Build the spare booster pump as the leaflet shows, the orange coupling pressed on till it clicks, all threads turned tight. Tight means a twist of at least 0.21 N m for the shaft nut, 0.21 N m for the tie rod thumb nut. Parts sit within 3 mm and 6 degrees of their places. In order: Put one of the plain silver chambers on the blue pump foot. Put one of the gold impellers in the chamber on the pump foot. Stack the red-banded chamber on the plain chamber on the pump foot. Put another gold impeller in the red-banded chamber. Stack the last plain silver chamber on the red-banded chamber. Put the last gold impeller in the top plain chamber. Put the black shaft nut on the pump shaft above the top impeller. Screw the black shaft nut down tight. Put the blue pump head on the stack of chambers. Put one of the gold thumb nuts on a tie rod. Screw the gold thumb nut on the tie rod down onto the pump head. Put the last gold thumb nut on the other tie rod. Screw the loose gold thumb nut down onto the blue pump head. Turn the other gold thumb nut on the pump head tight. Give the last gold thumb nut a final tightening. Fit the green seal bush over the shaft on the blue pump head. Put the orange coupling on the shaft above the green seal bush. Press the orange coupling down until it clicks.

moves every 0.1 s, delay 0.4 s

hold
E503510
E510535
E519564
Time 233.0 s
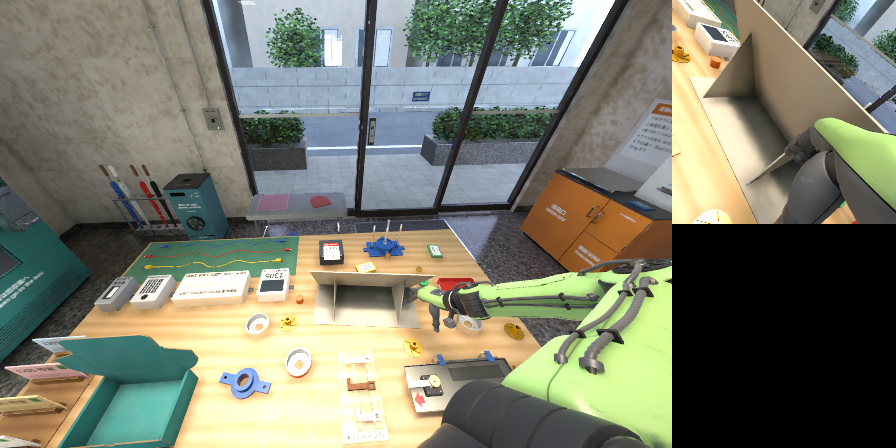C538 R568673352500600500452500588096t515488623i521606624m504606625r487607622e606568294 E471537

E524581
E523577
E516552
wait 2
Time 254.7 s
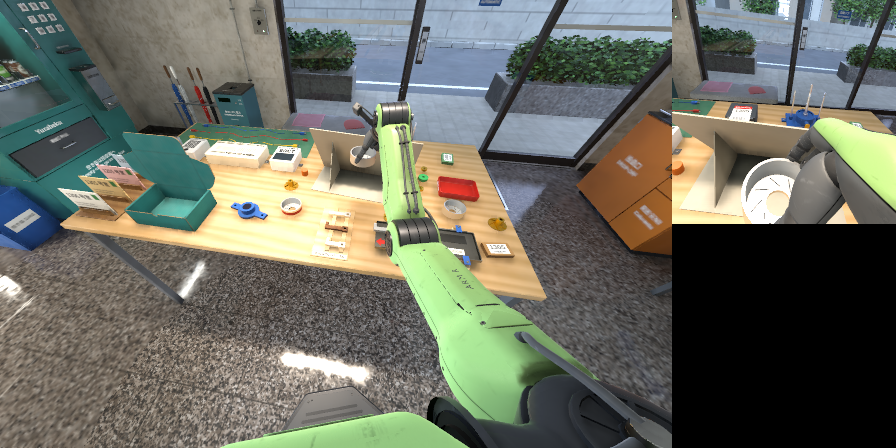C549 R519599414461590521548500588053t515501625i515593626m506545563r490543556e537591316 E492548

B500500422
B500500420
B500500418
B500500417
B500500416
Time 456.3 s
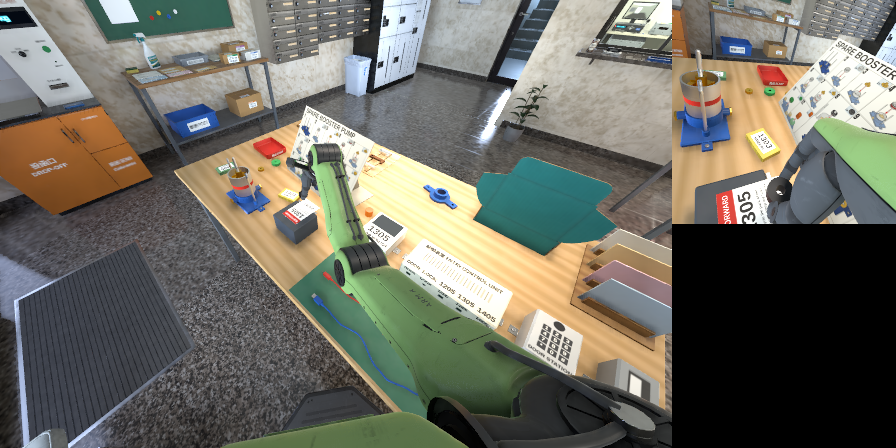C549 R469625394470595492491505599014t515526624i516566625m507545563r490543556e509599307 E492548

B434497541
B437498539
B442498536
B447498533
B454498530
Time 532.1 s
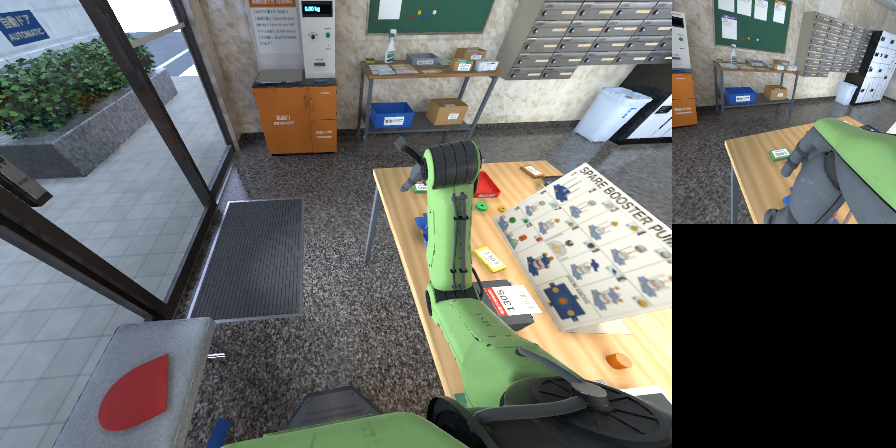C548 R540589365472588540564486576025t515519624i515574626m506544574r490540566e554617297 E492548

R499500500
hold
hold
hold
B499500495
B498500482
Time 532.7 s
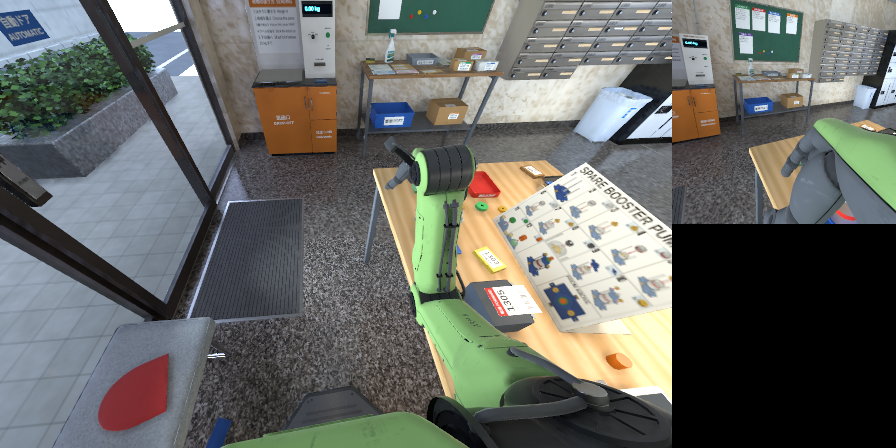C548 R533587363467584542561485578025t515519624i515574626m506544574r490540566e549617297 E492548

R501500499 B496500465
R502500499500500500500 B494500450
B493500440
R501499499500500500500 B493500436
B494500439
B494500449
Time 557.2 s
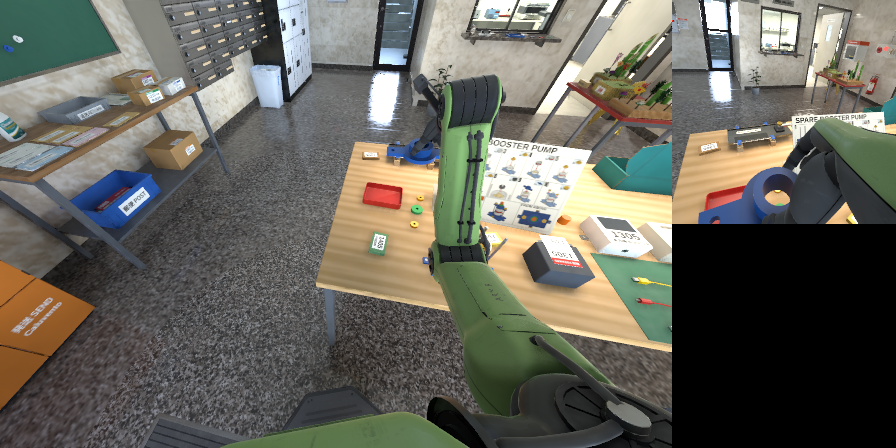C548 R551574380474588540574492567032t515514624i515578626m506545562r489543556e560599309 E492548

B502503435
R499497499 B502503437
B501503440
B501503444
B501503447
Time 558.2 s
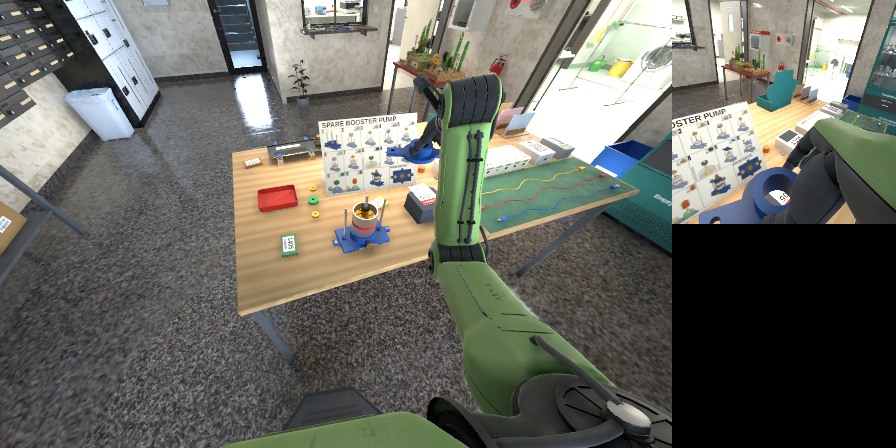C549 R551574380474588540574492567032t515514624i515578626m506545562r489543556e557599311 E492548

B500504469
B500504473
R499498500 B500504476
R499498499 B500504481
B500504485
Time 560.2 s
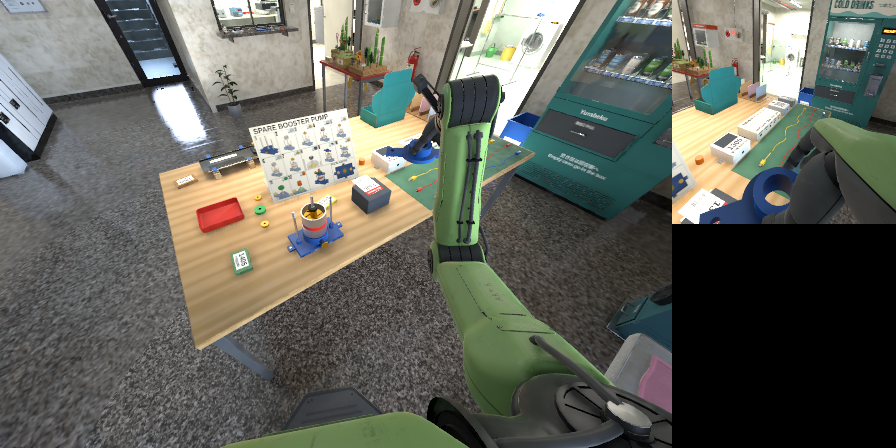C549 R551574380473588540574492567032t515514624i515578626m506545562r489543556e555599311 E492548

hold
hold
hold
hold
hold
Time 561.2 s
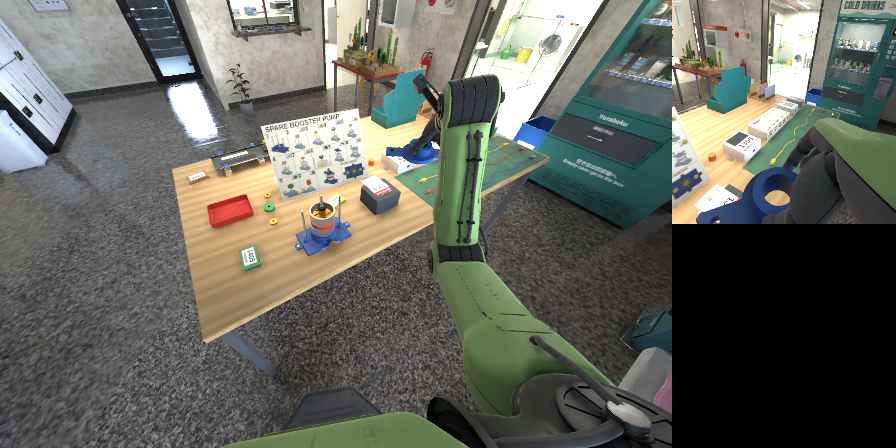C549 R550574380473588540574492567032t515514624i515578626m506545562r489543556e555599311 E492548

R455517500499486501500
R455517500498485500500
R455517500498485500500
R454517500498486500500
R454517500499486500500
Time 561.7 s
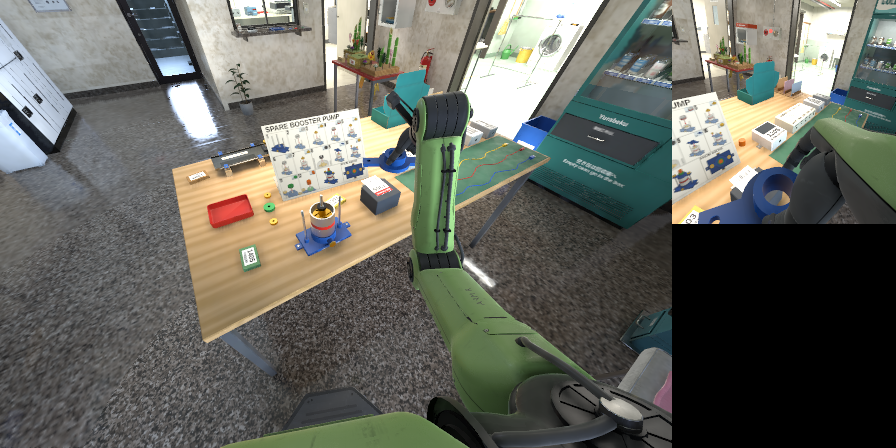C549 R531583380465588532559494581032t515514624i515578626m506545562r489543556e542606308 E492548

R455517501499486500500
R455517500498486500500
R456516500498487500500
R460515500499488500500
R472513499500492500500
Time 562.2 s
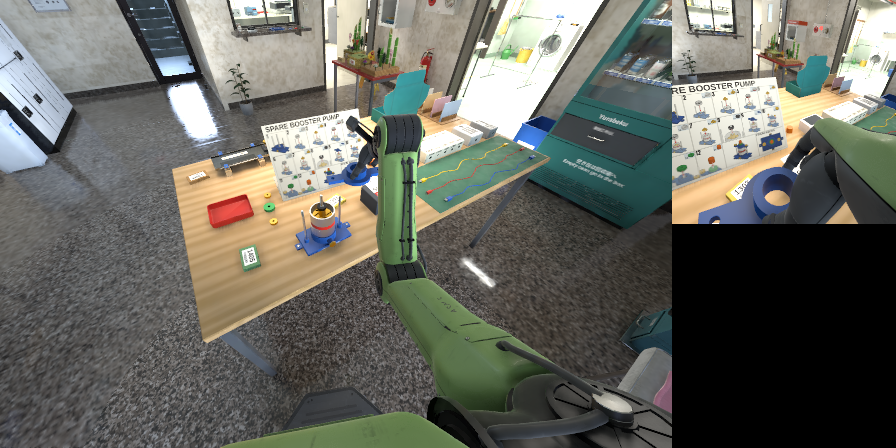C549 R507593380459589518534497594032t515514624i515578626m506545562r489543556e525610304 E492548

R484511499500495500500
R493505499
hold
hold
hold
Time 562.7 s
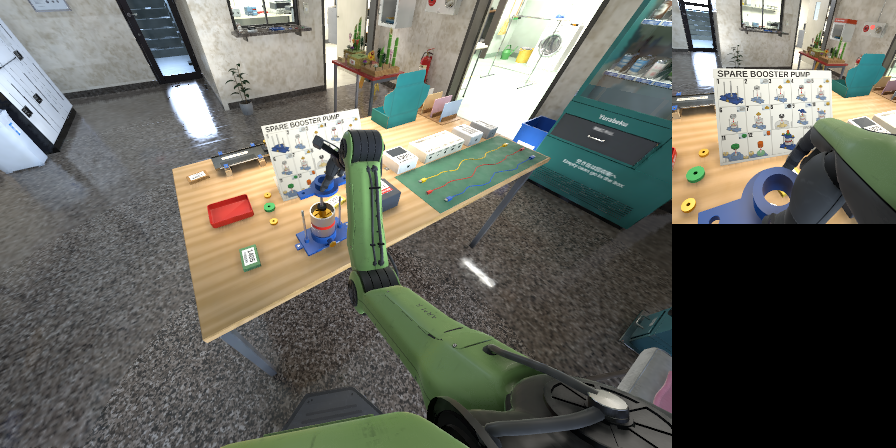C549 R488603380457590506514500599032t515514624i515578626m506545562r489543556e515611300 E492548

hold
hold
R501498499
hold
hold
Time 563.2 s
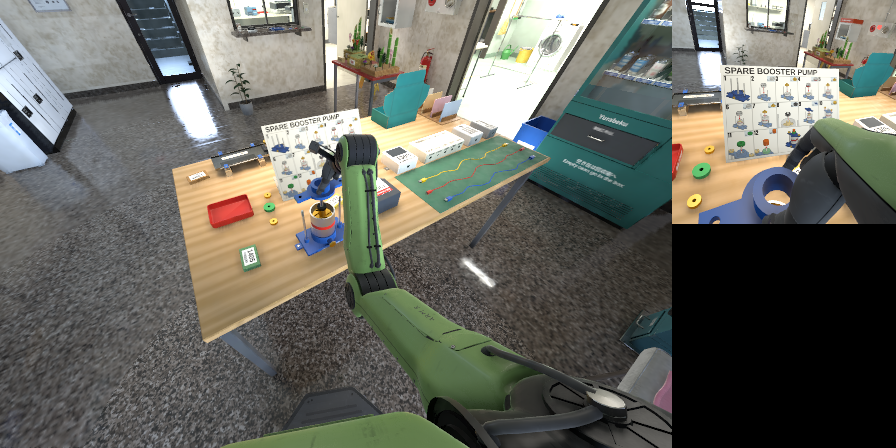C549 R486604380457590506513500599032t515514624i515578626m506545562r489543556e515611300 E492548

hold
R500507498
R500517498
R500521498
R500519499
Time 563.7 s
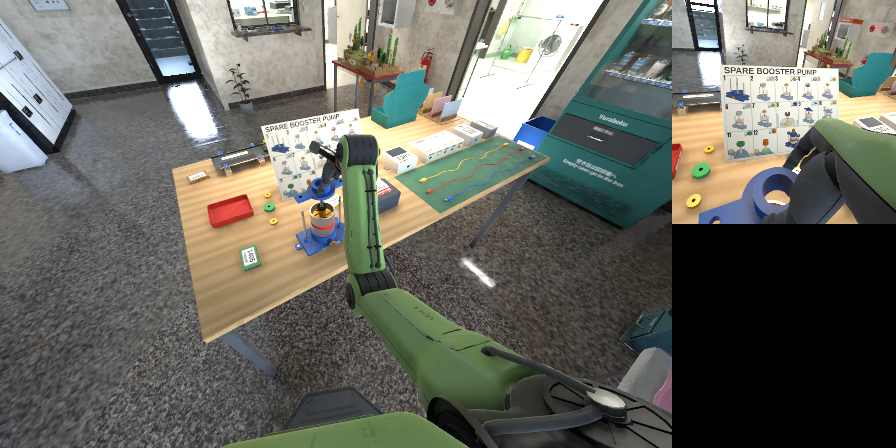C549 R486604380457590506513500599032t515514624i515578626m506545562r489543556e515611300 E492548

R500514499
R500509499
R500508499
R500510499
R500512500
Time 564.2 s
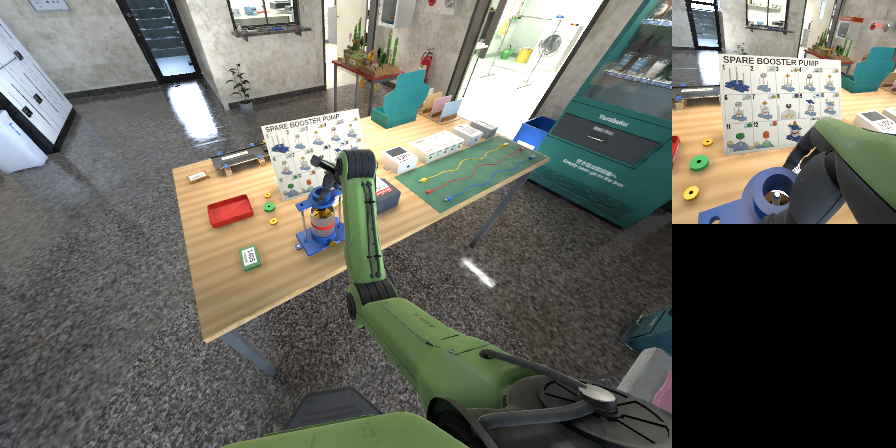C549 R486614380457590506513500599032t515514624i515578626m506545562r489543556e516616295 E492548

R500512500
R501510499
R501506499
R500502499
hold
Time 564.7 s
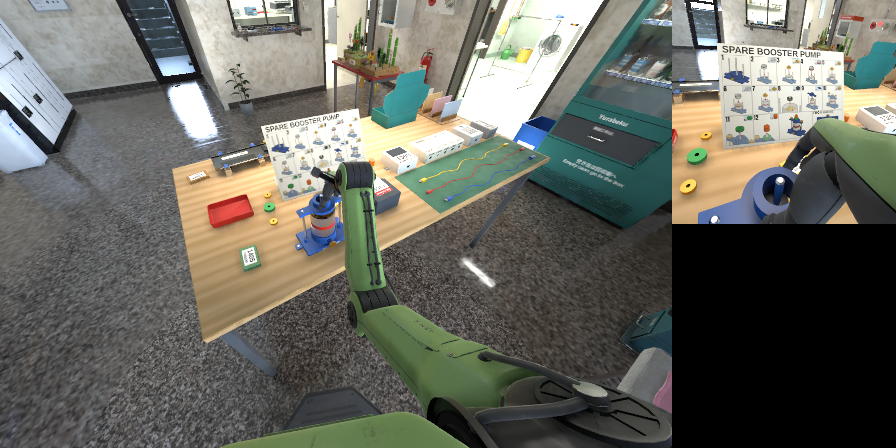C549 R486621380457590506513500599032t515514624i515578626m506545562r489543556e516619292 E492548

hold
hold
R500499499t502517497i502483497
Rt500506499i500494499
Rt500499500i500501500
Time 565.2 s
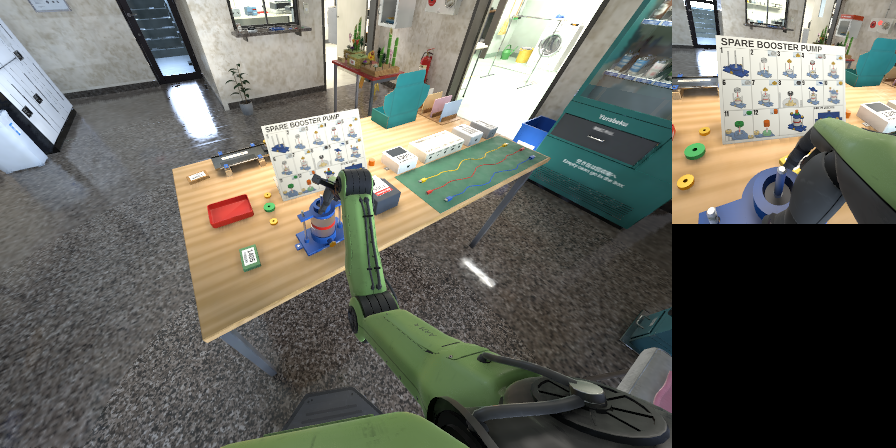C549 R486624380457590506513500599032t515514624i515578626m506545562r489543556e516620291 E492548

R500498499500500500500t500498500i500502500
Rt500497500i500503500
Rt500496500i500504500
R500501500t500492500i500510500m500499505r500498504
Ri500508500m500499506r500499505
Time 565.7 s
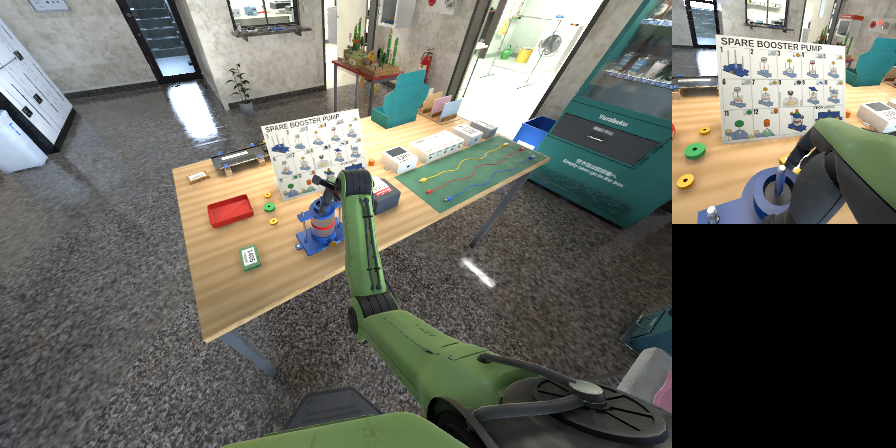C548 R486624380457590506513499599035t515512624i515580626m506545562r489543556e516620291 E492548

Rt500496500m500501507r501499505
Rm500500506r501499505
R500499500m500500505r500499504
R500490500m500499504r500499504
R501481498i500499500
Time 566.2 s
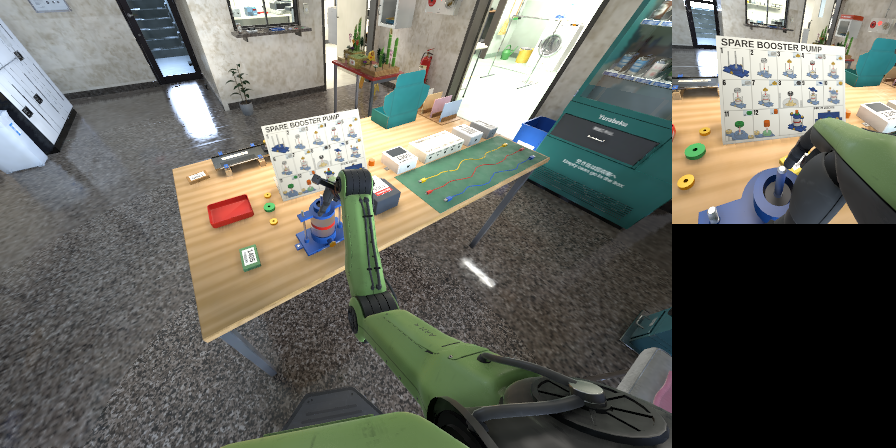C548 R486624380457590506513500599047t515505624i515589626m506544567r489542560e516620291 E492548

R506480489
R512484478500501500500
R518488467500502500500
R521490461500503500500
R522492458499504500500
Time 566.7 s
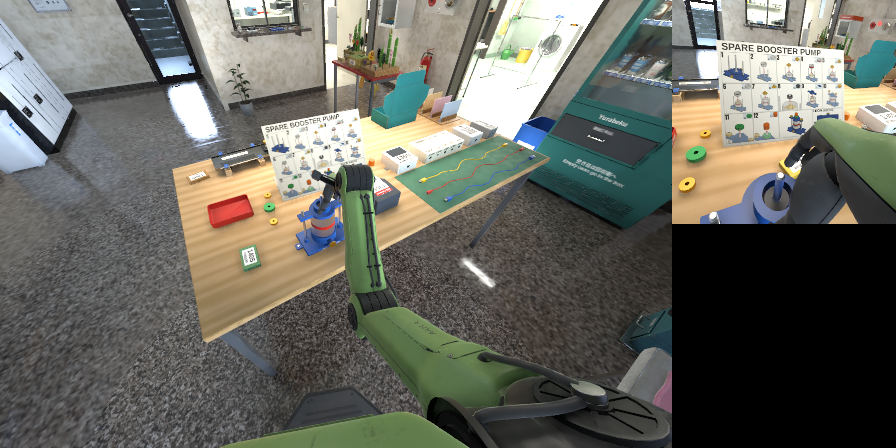C548 R487618379457590506513499599047t515504624i515589626m506544574r490540566e516618293 E492548

R522493457499504500500
R521493459499504500500
R519494462499504500500
R515495470499503500500
R511497479499503500500
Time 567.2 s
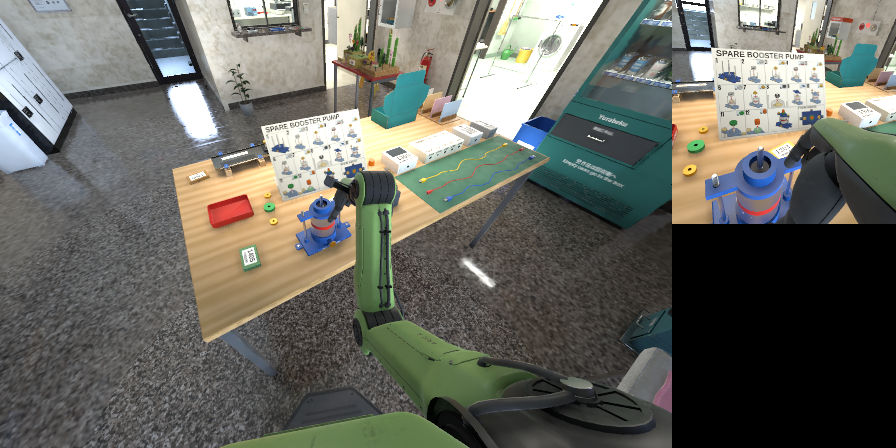C548 R498612360457590509519499598047t515504624i515589626m506544574r490540566e520626283 E492548

R505499490
R501499497
hold
hold
hold
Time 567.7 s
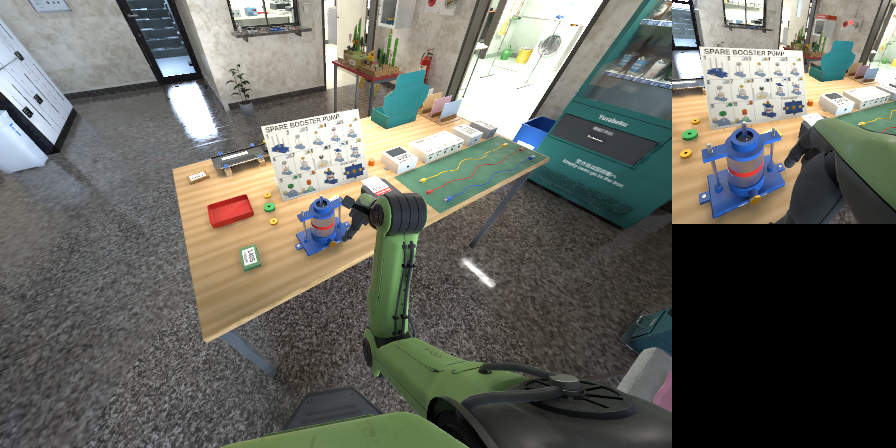C548 R506610344457590511525500597047t515504624i515589626m506544574r490540566e524630278 E492548

hold
R500501501
hold
hold
hold
B500500501
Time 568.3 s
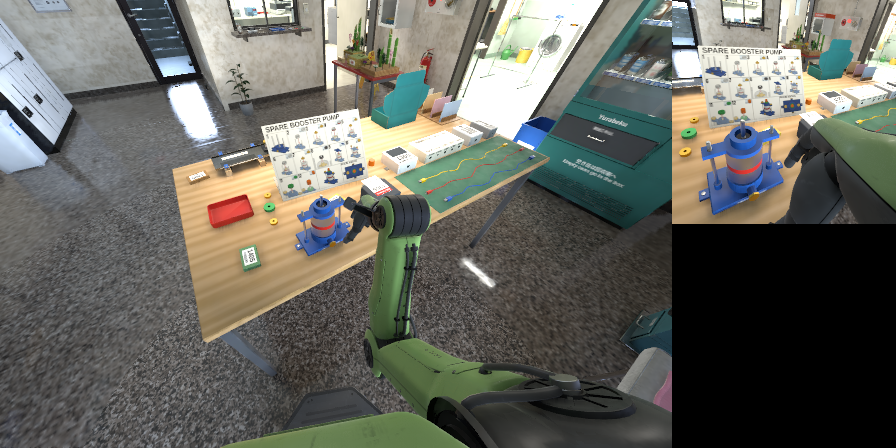C548 R506610344457590511525500597047t515504624i515589626m506544574r490540566e524630278 E492548

B500500505
B500500512
B500500518
R499500501 B500500524
B500500529
B500500535
R499500500 B500500540
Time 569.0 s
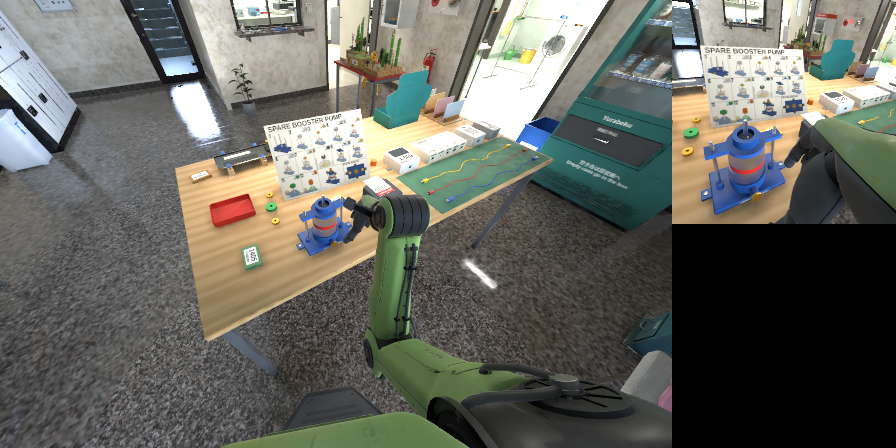C548 R506610344457590511525500597047t515504624i515589626m506544574r490540566e524630278 E492548

B500500545
B500500550
B500500555
B500500559
B500500563
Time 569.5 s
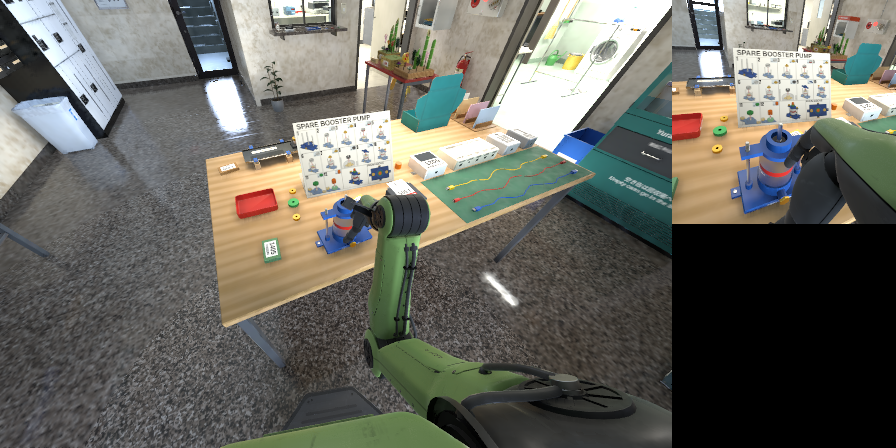C548 R506610344457590511525500597047t515504624i515589626m506544574r490540566e523630279 E492548

B500500567
B500500571
R499500500 B499500574
B499500576
B500500579
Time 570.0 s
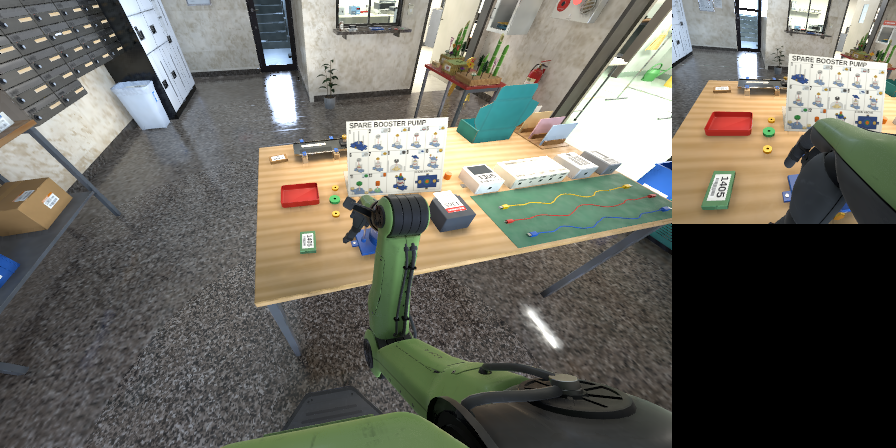C548 R506610344457590511525500597047t515504624i515589626m506544574r490540566e522630279 E492548

B500500581
B500500582
B500500584
R499499499 B500500585
B500500585
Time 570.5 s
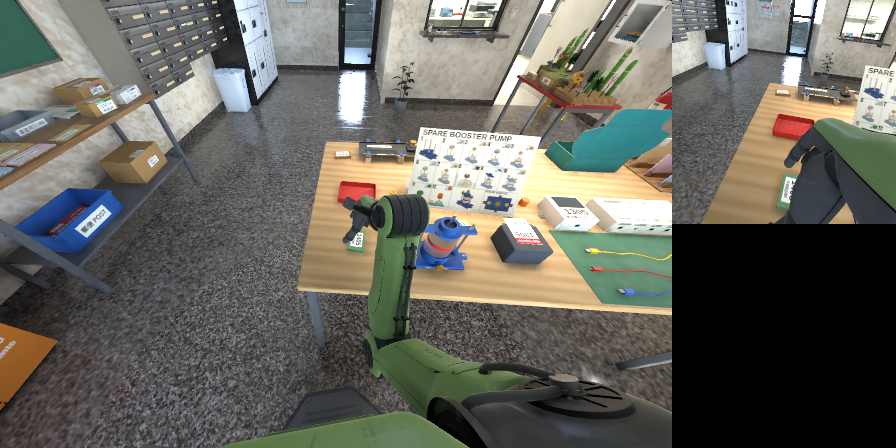C548 R506610344457590511525500597047t515504624i515589626m506544574r490540566e524630278 E492548

B500500585
B500500584
B500500583
B500500582
B499500580
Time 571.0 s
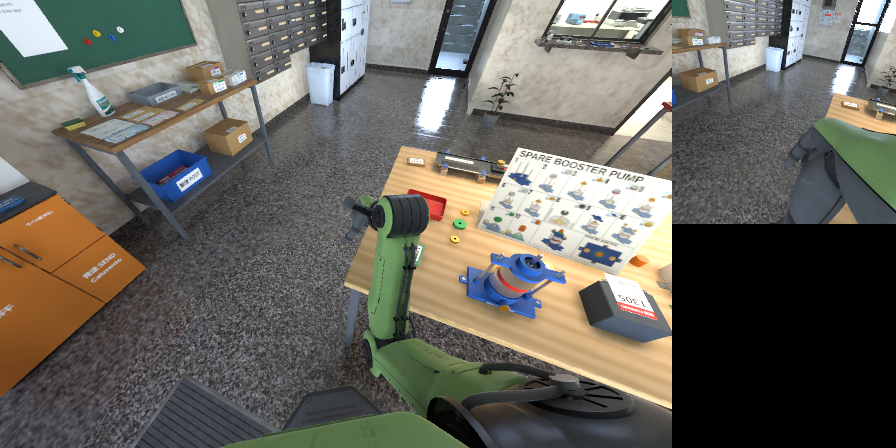C548 R506610344457590511525500597047t515504624i515589626m506544574r490540566e522630279 E492548

B499500578
B500500576
B500500573
B500500569
R500500500 B500500565
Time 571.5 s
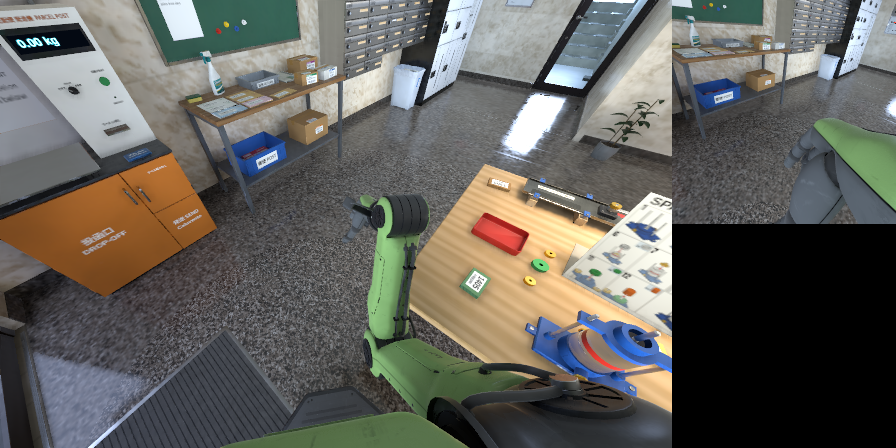C549 R506610344457590511525500597047t515504624i515589626m506544574r490540566e522630279 E492548

B500500561
B500500556
B500500552
B500500547
B500500542
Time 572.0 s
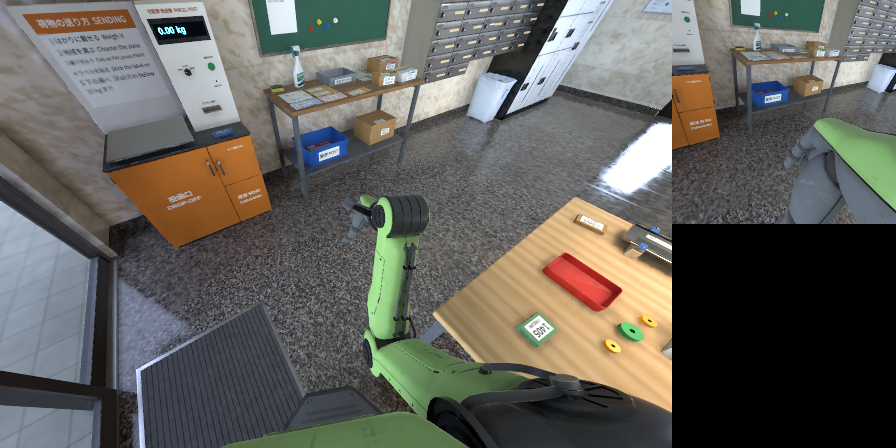C548 R506610344457590511525500597047t515504624i515589626m506544574r490540566e523630279 E492548

R500500499 B500500537
B500500532
B500500526
R500500500 B500500520
B500500514
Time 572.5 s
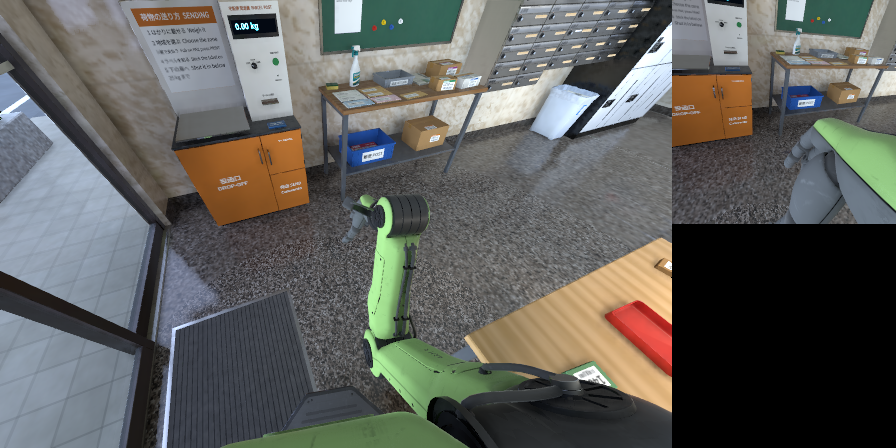C548 R506610344457590511525500597047t515504624i515589626m506544574r490540566e523630278 E492548

R501500500 B500500508
hold
hold
hold
B501500499
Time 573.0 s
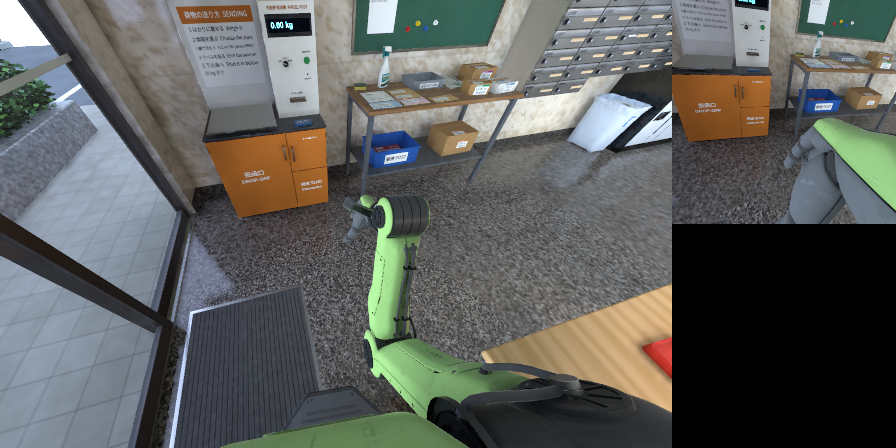C548 R506610344457590511525500597047t515504624i515589626m506544574r490540566e524630278 E492548

B505500496
B510500491
B514500486
B518500481
B523499477
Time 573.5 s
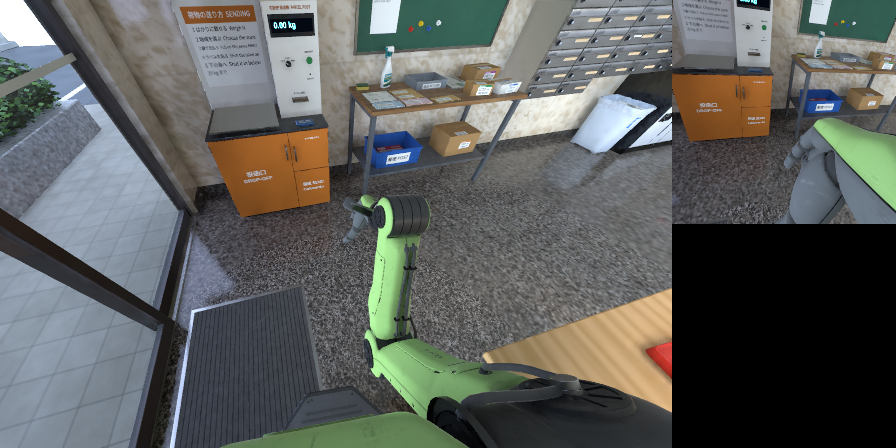C548 R506610344457590511525500597047t515504624i515589626m506544574r490540566e524630279 E492548

B527499473
B531499471
B535499468
R501500501 B539499463
B542498459
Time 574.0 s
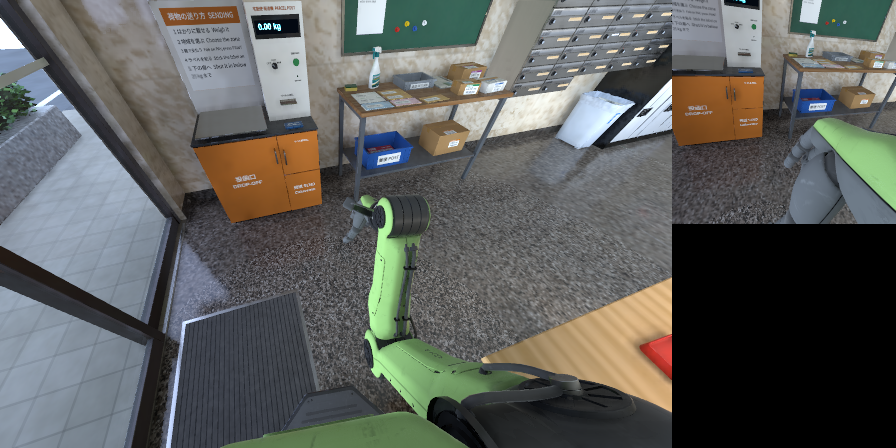C548 R506610344457590511525500597047t515504624i515589626m506544574r490540566e525630280 E492548

B546498456
B550498454
B553498451
B556497447
B558497444
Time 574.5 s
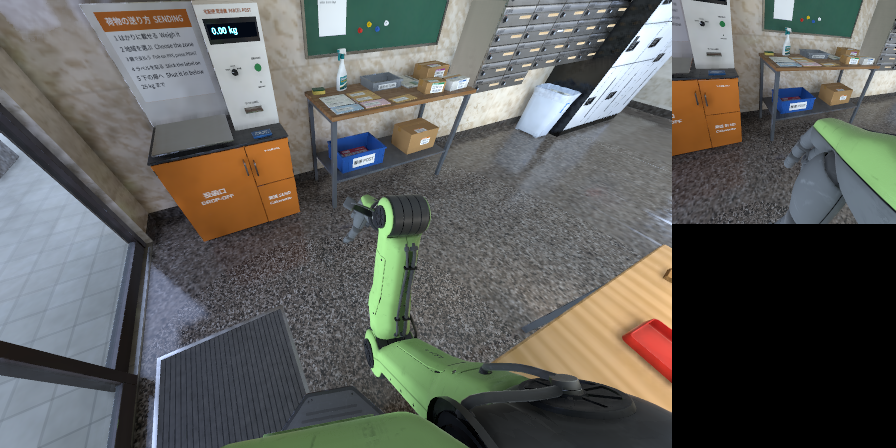C548 R506610344458590511525500597047t515504624i515589626m506544574r490540566e525630278 E492548

B561496442
B564496440
B566496439
B568496438
B569496435
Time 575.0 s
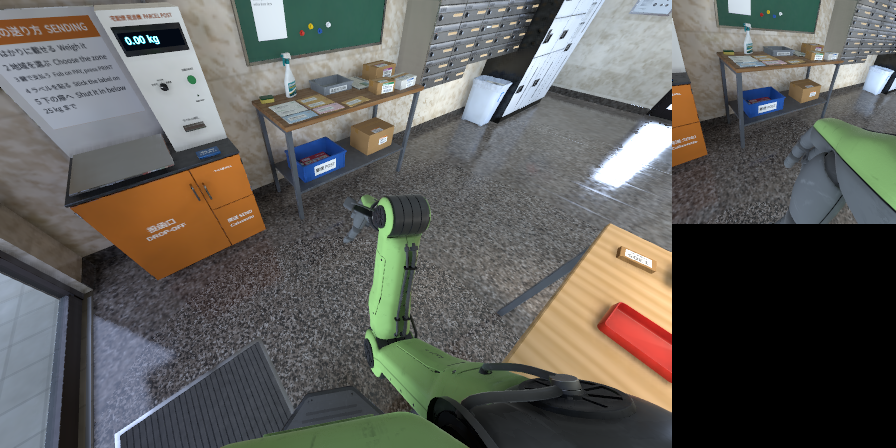C548 R506610344458590511525500597047t515504624i515589626m506544574r490540566e526630281 E492548

B571495433
B572495432
B573495433
R501501500 B574495432
B574495430
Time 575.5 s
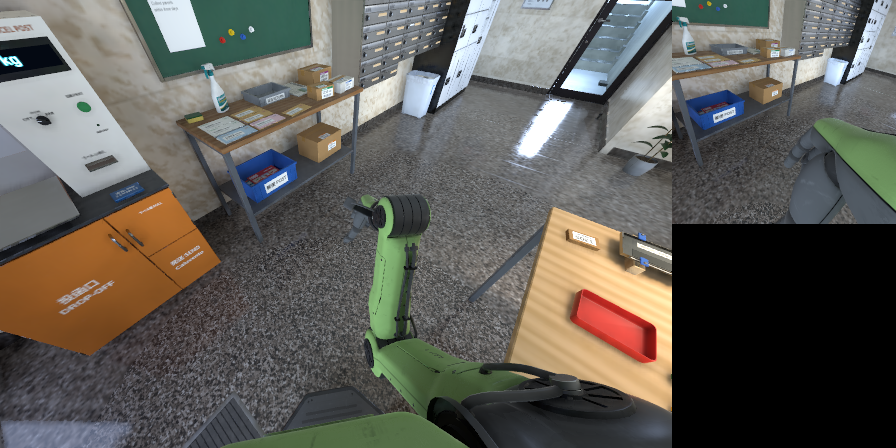C548 R506610344458590511525500597047t515504624i515589626m506544574r490540566e526630281 E492548

B574495430
B574495431
B574495431
R501500500500500500500 B574495431
B573495432
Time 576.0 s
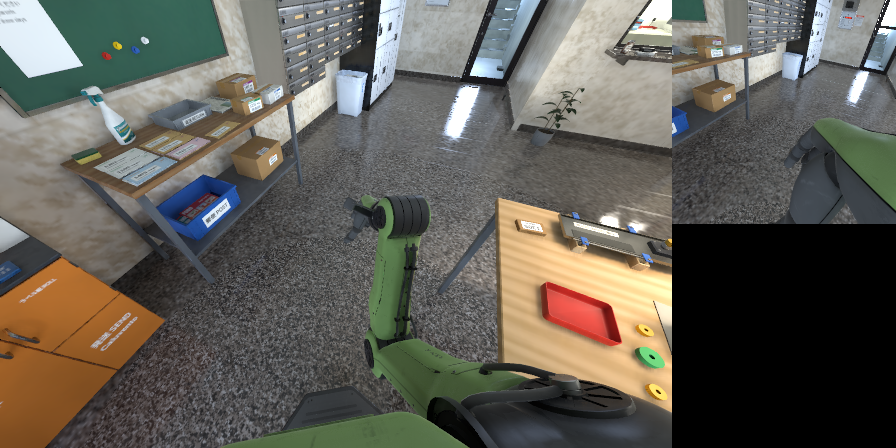C548 R507610344458590511525500597047t515504624i515589626m506544574r490540566e526630281 E492548

B571495434
B569495435
B568495437
B566495439
B564495442
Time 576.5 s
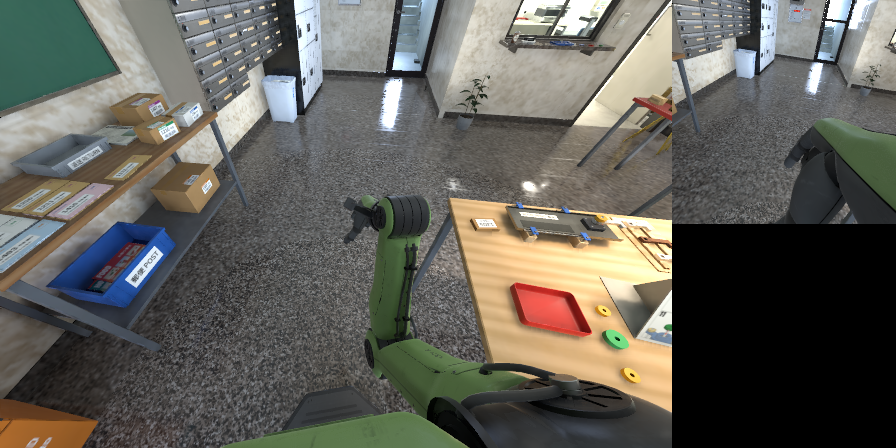C549 R507610344458590511525500597047t515504624i515589626m506544574r490540566e526630281 E492548

B561496445
B559496448
B556496450
B553497454
B549497459
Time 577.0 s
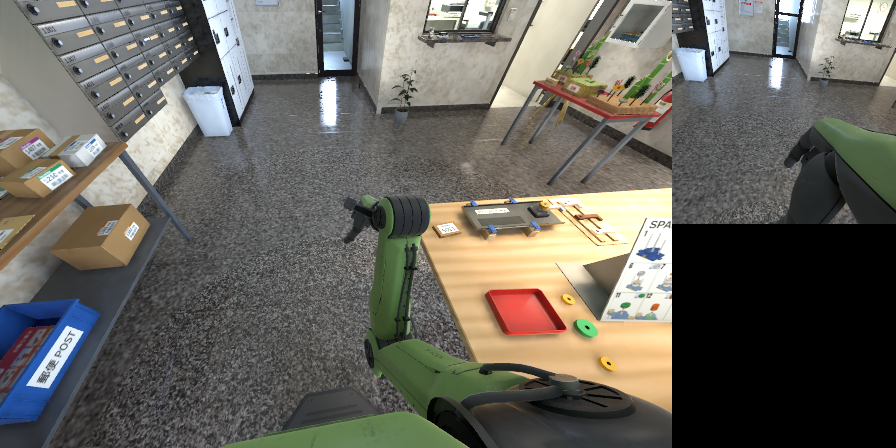C549 R507610344458590511525500597047t515504624i515589626m506544574r490540566e526630280 E492548

B546498461
R500499499 B543498465
B539498468
B535499472
B531499477
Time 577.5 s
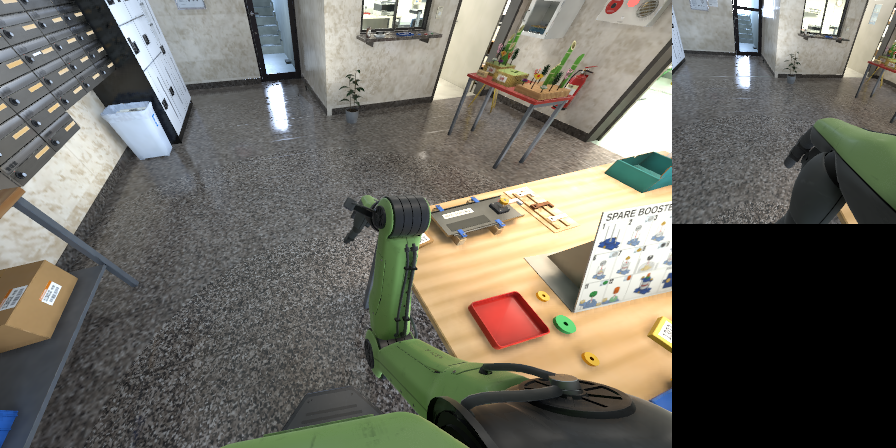C549 R507610344458590511525500597047t515504624i515589626m506544574r490540566e525630280 E492548

B527499480
B523500483
B518500488
R499500500 B514500489
R499499499 B510500491
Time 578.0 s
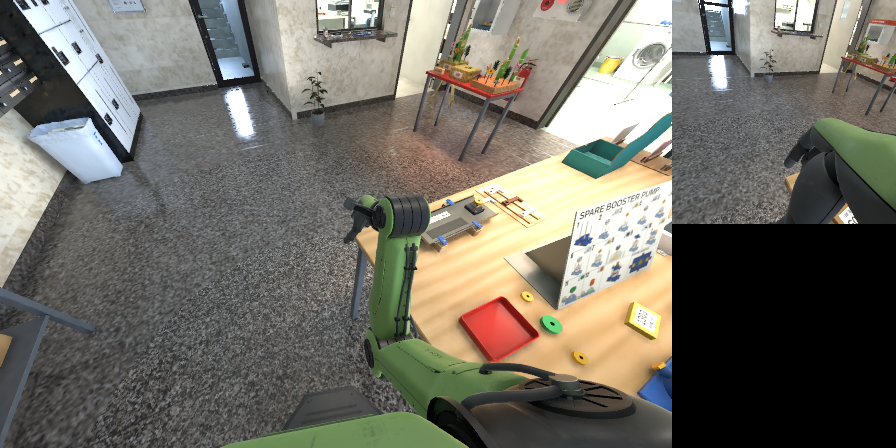C549 R506610344458590511525500597047t515504624i515589626m506544574r490540566e525630279 E492548

B505500495
B502500496
B504500489
B508500477
R501501501 B513499465
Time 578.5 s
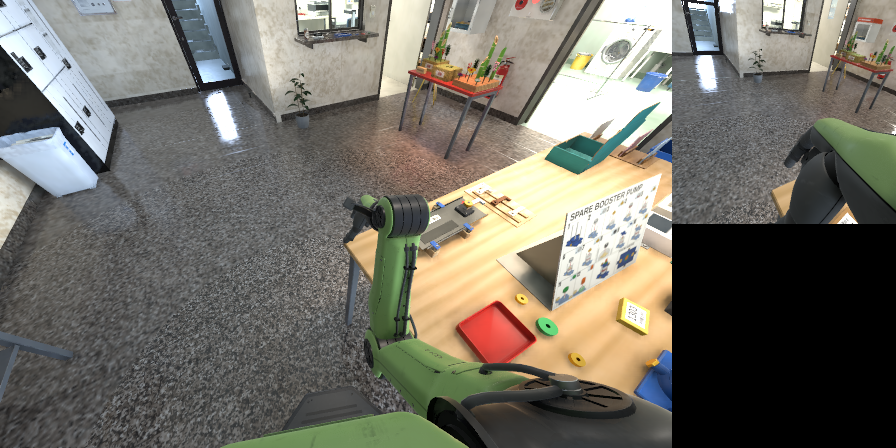C549 R506610344457590511525500597047t515504624i515589626m506544574r490540566e524630278 E492548

B517499456
B521499449
B524499442
B527498435
R501500501 B529498430
